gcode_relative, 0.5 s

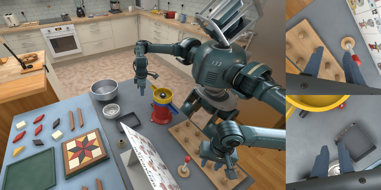R 437 -160 217, 1 0 -100, 52 85 0, 18. L 420 360 203, 1 -1 -100, 71 -71 1, 38. Base. Camera 751 469 779, -35 -69 -64, -88 47 -4

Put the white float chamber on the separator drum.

T1 G91 G1 X61.0 Y-71.0 Z-60.3 A0.1 B0.0 C-19.7 S17.6
